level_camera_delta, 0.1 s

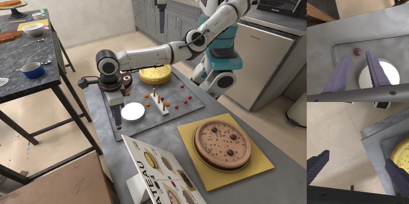R 43 327 1000, 0 100 0, -8 0 -100, 128. L -177 476 379, -11 99 -4, -43 -1 90, 38. Base. Camera 545, -3 71 70, 100 5 0

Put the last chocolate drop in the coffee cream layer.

R500500500 L500499499499500501500 B500500500
